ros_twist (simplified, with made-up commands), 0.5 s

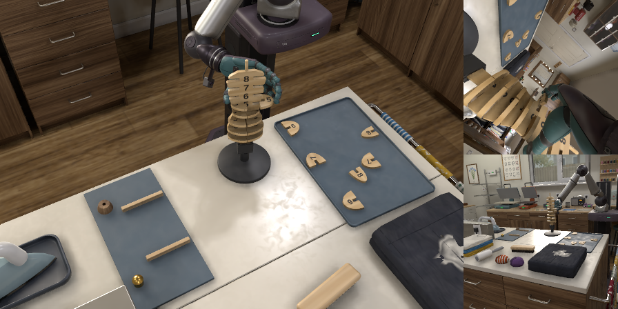R 460 -336 1120, 94 -35 0, 35 93 -7, 96, tips 15 -16 121, 21 109 122, 4 110 123, -12 110 120, -28 108 100. Base. Camera 1223 -823 1950, -57 32 -75, 48 88 1

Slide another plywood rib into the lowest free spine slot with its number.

twist: {linear: {x: 0.001, y: -0.001, z: 0.000}, angular: {x: 0.00, y: 0.00, z: 0.00}}
gripper: {position: 0.096}
thumb: {thumb_x: 0.001, thumb_y: -0.007, thumb_z: -0.002}
index: {index_x: 0.001, index_y: 0.003, index_z: -0.002}
middle: {middle_x: 0.000, middle_y: 0.000, middle_z: 0.001}
ring: {ring_x: 0.000, ring_y: 0.000, ring_z: 0.001}
little: {little_x: 0.000, little_y: -0.003, little_z: 0.001}
cmd_vel: {linear: {x: 0.000, y: 0.000}, angular: {z: 0.000}}
